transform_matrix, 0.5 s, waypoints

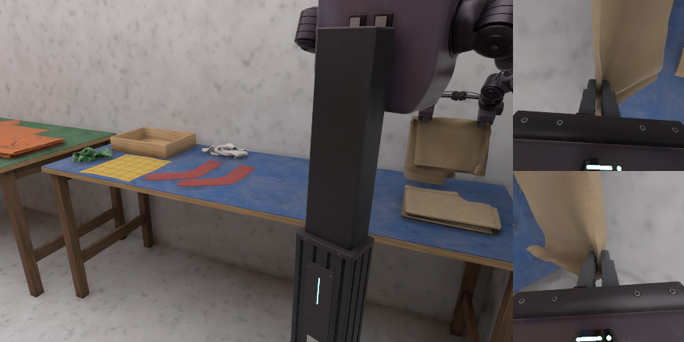R 691 -115 299, 68 20 -71, 68 20 71, 7. L 630 63 298, 68 20 -71, -68 -19 -71, 7. Base. Camera -808 -384 576, 68 64 -35, 69 -73 0
right matrix: -0.282 0.679 0.678 0.691 0.959 0.202 0.197 -0.115 -0.003 0.706 -0.708 0.299; gripper: 0.007
left matrix: 0.278 -0.681 0.677 0.630 -0.961 -0.195 0.198 0.063 -0.003 -0.706 -0.708 0.298; gripper: 0.007
base: 0.000 0.000 0.000

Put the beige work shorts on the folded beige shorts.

right matrix: -0.339 0.666 0.664 0.672 0.941 0.241 0.238 -0.125 -0.001 0.706 -0.708 0.275; gripper: 0.006
left matrix: 0.337 -0.664 0.667 0.609 -0.942 -0.237 0.239 0.054 0.000 -0.709 -0.706 0.275; gripper: 0.005
